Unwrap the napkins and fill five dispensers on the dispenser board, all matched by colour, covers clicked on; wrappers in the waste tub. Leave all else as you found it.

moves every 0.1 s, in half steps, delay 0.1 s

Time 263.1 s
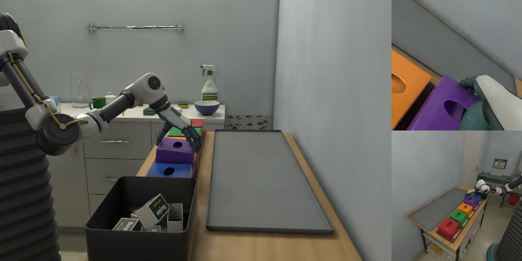C515 R484593540492599506599509490096t515480619i521613621m504611623r488612619l472602604e404567489

R494516501
R490506501499500497500
R486504500498500489500
R484508502499500483500t497523505i499478507r500494502
R489514502500500486500
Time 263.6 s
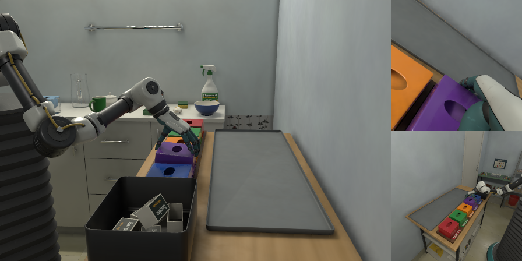C515 R483597540495600506599506490096t515480619i521613621m504612623r488612619l472602604e401569489

R493516503
R499510502
hold
hold
hold
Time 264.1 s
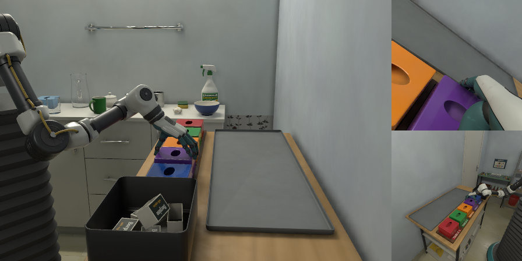C515 R482600540501600506599499490096t515479619i521613621m504611624r488612619l472602604e397571489

R497502501
R497510501
R497522501
R497528501
R497534501
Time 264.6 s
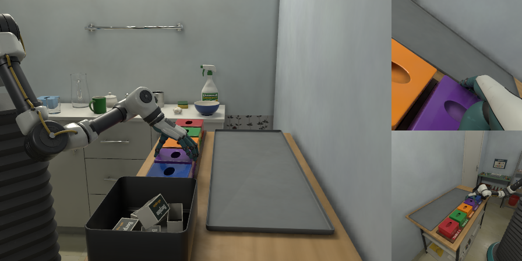C515 R482602540502600506599498490096t514479619i521613621m504611624r488612619l472602604e396572490

R497540501t501529506i500476507m500488502
hold
R498536499
R498516499
R498496499
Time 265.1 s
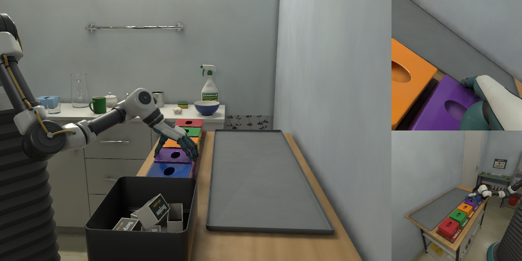C515 R482602540503600506599498490096t515479619i521614621m504611623r488612619l472602604e396572490

R499492502
hold
hold
R496496502
Rt501523505i499482506m500490502r500495501
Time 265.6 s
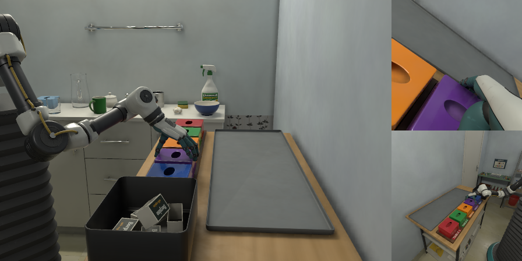C515 R482602540501600506599499490096t516480620i521614621m504612623r488612619l472602604e396572490

Rt499507502i500494503m500496501r500498501
Rt500499499i500501499m500501499r500501499l500501500
Rt500496497i500502498m500502498r500503498l500502499
Rt498495497i500506496m500504497r500504497l500505497
Rt502489492i500511490m500512490r500508494l500516488
Rt499489491i500512488m500510492r500508494
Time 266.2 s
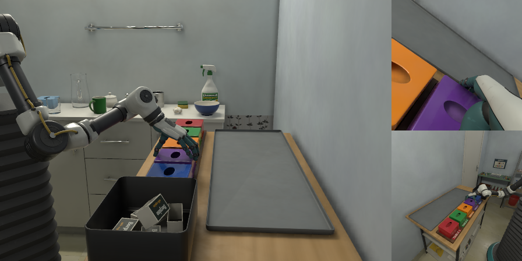C515 R482602540501600506599499490096t516476617i521616620m504615621r487615617l472604603e396572490

Rt498495495i500506492r500508494
Rt498500500i500500499l499505495
Rr500502498l499504496
Rl499503497
Ri500499501
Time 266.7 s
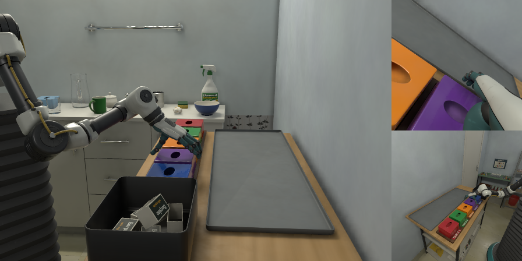C515 R482601540501600506599500490096t515469612i521625611m504625613r487625610l471619591e396572490

R499492502
R499466502
R499434502497500501500
R499404502494498501500
R498390503492498502500
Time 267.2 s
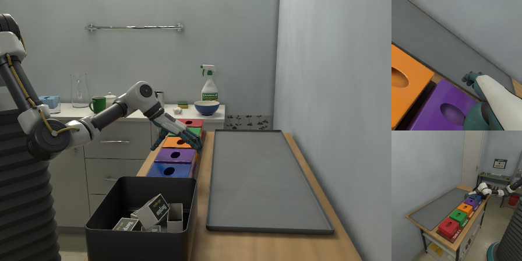C515 R482595540501600505599500490096t515469612i521624612m504625613r487625609l471621589e399570489

R498402503
R498424503494498501500
R499456502
hold
hold
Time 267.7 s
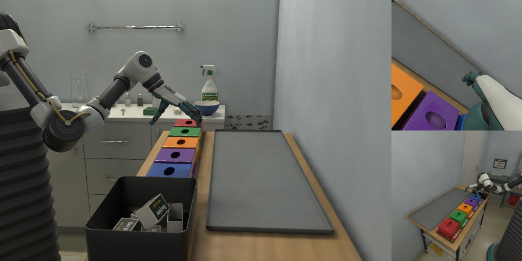C515 R482575540500600500600500491096t515469612i521624612m504625613r487625609l471621589e408565491

hold
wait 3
R498498503
hold
hold
hold
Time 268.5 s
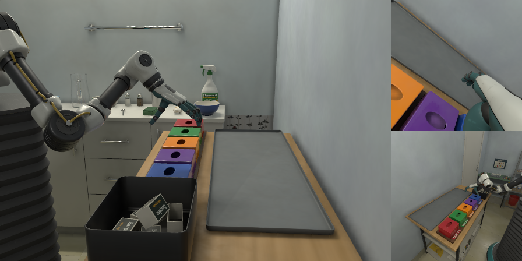C515 R482575541500600500600500491096t515469612i521624612m504625613r487625609l471621589e408565492

hold
hold
hold
hold
hold
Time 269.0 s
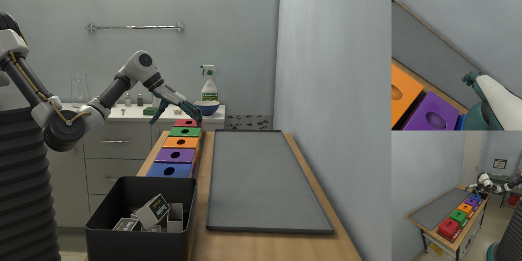C515 R482575541500600500600500491096t515469612i521624612m504625613r487625609l471621589e408565492

hold
hold
hold
hold
hold
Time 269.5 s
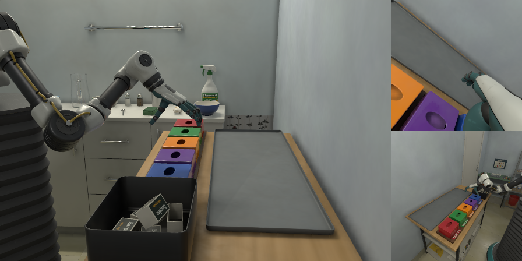C515 R482575541500600500600500491096t515469612i521624612m504625613r487625609l471621589e408565492

done
